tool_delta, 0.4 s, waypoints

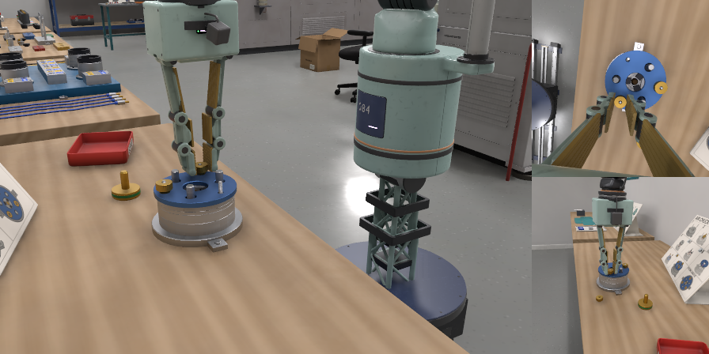R -110 283 794, 0 100 0, -87 0 -49, 24. Camera 1231, 0 37 93, 100 1 0

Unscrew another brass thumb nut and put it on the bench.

R500500500500500425491
